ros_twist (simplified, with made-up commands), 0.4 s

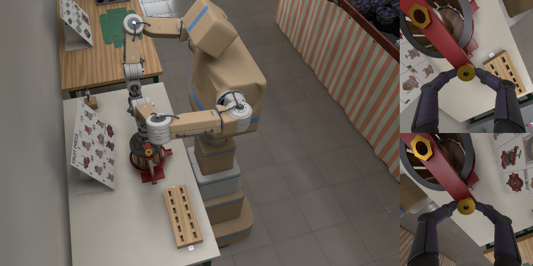R 359 -156 225, -1 0 -100, 79 -61 -1, 30, tips 0 -24 146, 0 23 146. L 360 74 225, 0 0 -100, -82 57 0, 31, tips 0 24 145, 0 -24 146. Base. Camera 419 1066 1537, -19 -61 -77, -96 28 1

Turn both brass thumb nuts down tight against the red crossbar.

right_twist: {linear: {x: 0.001, y: -0.003, z: 0.001}, angular: {x: -0.04, y: 0.01, z: -2.03}}
right_gripper: {position: 0.015}
right_thumb: {thumb_x: 0.000, thumb_y: 0.001, thumb_z: 0.001}
right_index: {index_x: 0.000, index_y: 0.001, index_z: 0.000}
left_twist: {linear: {x: 0.000, y: -0.003, z: -0.001}, angular: {x: 0.01, y: 0.00, z: -2.06}}
left_gripper: {position: 0.015}
left_thumb: {thumb_x: 0.000, thumb_y: -0.014, thumb_z: -0.005}
left_index: {index_x: 0.000, index_y: 0.017, index_z: -0.007}
cmd_vel: {linear: {x: 0.000, y: 0.000}, angular: {z: 0.000}}
